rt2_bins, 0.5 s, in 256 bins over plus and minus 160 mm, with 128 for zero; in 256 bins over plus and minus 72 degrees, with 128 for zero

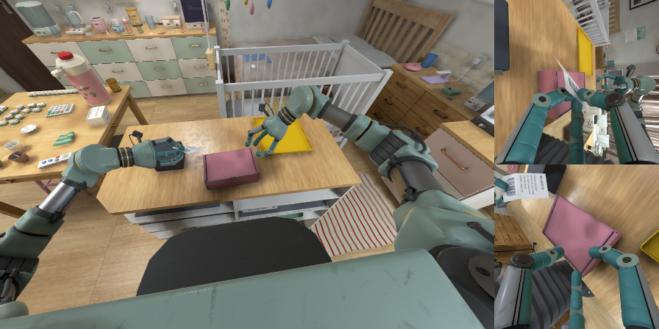R 531 -102 151, -3 64 -77, 3 -76 -64, 44, tips 0 -30 146, 26 15 146, -26 15 146. L 531 170 170, 42 -80 -42, 44 -23 87, 1, tips 0 10 145, 7 -4 144, -6 -4 144. Base. Camera 99 -10 623, 59 -9 -80, -14 -99 0

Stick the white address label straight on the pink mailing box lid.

0 128 128 128 128 128 128 176 128 128 128 128 128 128 128 128 128 126 55 122 120 114 73 255 128 128 128 128 128 128 128 128 128 128 128 128
